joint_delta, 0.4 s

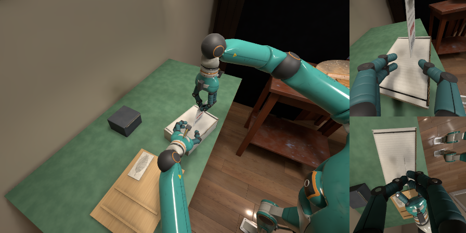R joints 130 36 -70 58 -80 106 60, 591 -39 212, -2 1 -100, -99 13 2, 0, tips 0 -7 144, 12 5 146, -12 6 146. L joints 85 59 -53 90 -54 39 -157, 606 14 107, 19 -91 -38, -97 -12 -22, 44, tips 0 31 146, 12 -30 147, -12 -30 147. Torso joints 382. Base. Camera 421 409 641, 38 -57 -73, -81 -58 2

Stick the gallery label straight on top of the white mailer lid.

R508489462457544499482500t500511495i500490496m500492497 L513538491507506526550478t500487498i500511498m500512499 T499 B500500500
